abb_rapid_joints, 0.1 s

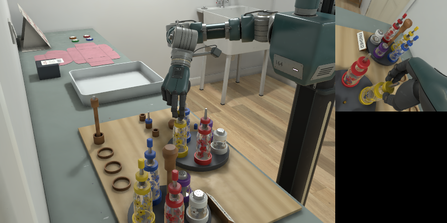R joints 80 36 -75 107 73 -67 21, 531 21 185, -1 0 -100, 65 76 -1, 21, tips 15 29 124, 24 66 125, 5 66 124, -10 43 56, -22 42 51. Torso joints 623. Base. Camera 930 747 621, -39 -79 -47, -90 44 0
MoveAbsJ [80.2,36.4,-74.6,107.0,72.6,-66.8,20.8], vmax, fine, tool0;
g_MoveTo 21.2;
Set_thumb [14.7,29.4,124.4];
Set_index [24.0,65.7,125.3];
Set_middle [5.4,65.6,124.5];
Set_ring [-10.1,43.4,55.7];
Set_little [-21.8,42.1,50.8];
Set_torso [622.9];
Set_base [0.0,0.0,0.0];

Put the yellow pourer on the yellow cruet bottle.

MoveAbsJ [80.6,36.4,-74.3,107.1,73.0,-67.2,20.9], vmax, fine, tool0;
g_MoveTo 22.8;
Set_thumb [14.9,29.1,124.2];
Set_index [24.3,66.5,125.2];
Set_middle [5.5,66.2,124.4];
Set_ring [-10.2,43.7,55.5];
Set_little [-21.2,41.5,51.3];
